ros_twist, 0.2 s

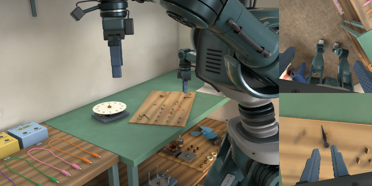R 71 -698 52, 1 0 -100, 0 100 0, 21. L 392 140 410, 0 0 -100, 0 -100 0, 110. Base. Camera 352 837 571, -1 -95 -32, -100 3 -5

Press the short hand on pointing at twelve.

right_twist: {linear: {x: 0.000, y: 0.000, z: -0.003}, angular: {x: 0.00, y: 0.00, z: -0.02}}
right_gripper: {position: 0.021}
left_twist: {linear: {x: 0.000, y: 0.000, z: 0.000}, angular: {x: 0.00, y: 0.00, z: 0.00}}
left_gripper: {position: 0.110}
cmd_vel: {linear: {x: 0.000, y: 0.000}, angular: {z: 0.00}}
